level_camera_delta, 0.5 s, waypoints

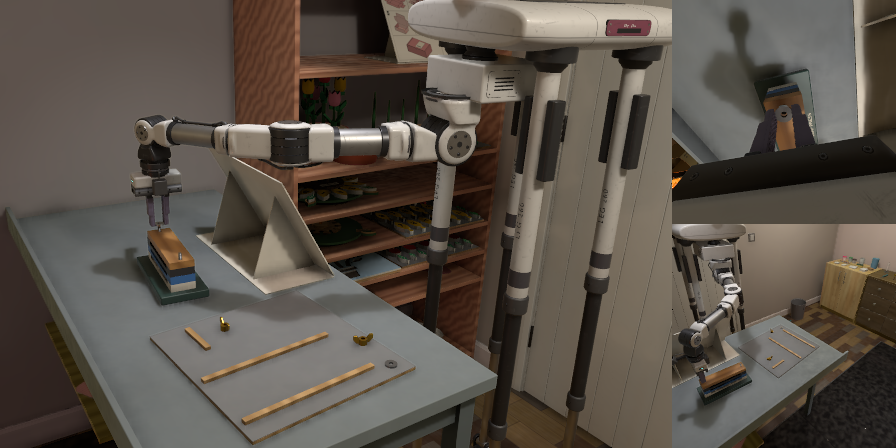R -417 554 1472, 0 100 0, 88 0 47, 22. Base. Camera 677, 1 35 94, 100 -3 0

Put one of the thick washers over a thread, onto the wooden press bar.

R500513501500500500494 B500500500
